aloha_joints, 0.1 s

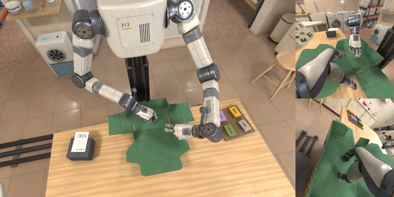R joints -1 23 -47 109 30 -57 -26, 309 -3 817, 0 0 -100, 33 94 0, 54, tips 15 14 124, 24 85 125, 6 81 125, -10 40 65, -21 39 58. L joints 36 22 -37 66 87 -102 -56, 446 136 927, -57 -1 -82, 4 100 -5, 96, tips 20 13 123, 24 -105 125, 6 -106 126, -10 -40 69, -22 -38 65. Torso joints 846. Base. Camera 804 -64 1762, -56 8 -82, 19 98 -4
[0.637, 0.392, -0.645, 1.157, 1.511, -1.788, -0.969, 1.00, 0.020, 0.013, 0.123, 0.024, -0.105, 0.125, 0.006, -0.106, 0.126, -0.010, -0.040, 0.069, -0.022, -0.038, 0.065, -0.019, 0.407, -0.814, 1.898, 0.524, -0.989, -0.447, 0.56, 0.015, 0.014, 0.124, 0.024, 0.085, 0.125, 0.006, 0.081, 0.125, -0.010, 0.040, 0.065, -0.021, 0.039, 0.058, 0.846, 0.000, 0.000, 0.000]

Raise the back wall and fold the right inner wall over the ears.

[0.640, 0.389, -0.647, 1.151, 1.510, -1.789, -0.969, 1.00, 0.015, 0.010, 0.124, 0.024, -0.103, 0.125, 0.006, -0.104, 0.126, -0.010, -0.040, 0.067, -0.021, -0.038, 0.061, -0.022, 0.412, -0.817, 1.872, 0.533, -0.969, -0.463, 0.59, 0.015, 0.012, 0.124, 0.024, 0.083, 0.125, 0.006, 0.083, 0.125, -0.010, 0.040, 0.065, -0.021, 0.039, 0.057, 0.845, 0.000, 0.000, 0.000]
